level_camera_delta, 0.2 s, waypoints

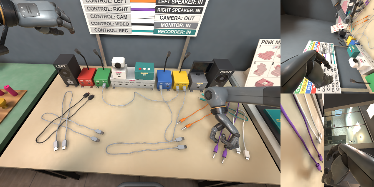R 342 563 178, -39 68 -62, 70 -22 -68, 11, tips 17 28 108, 26 65 109, 6 44 75, -13 41 66. L -264 201 457, 5 68 73, -95 26 -18, 11, tips 16 -27 124, 25 -65 125, 6 -44 74, -13 -41 66. Base. Head 0 50. Camera 601, 0 77 64, 100 0 0

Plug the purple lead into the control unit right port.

R500503499500500500499t500500500i500500500m500500500r500500500 L500500500500500500501t500500500i500500500m500500500r500500499 B500500500
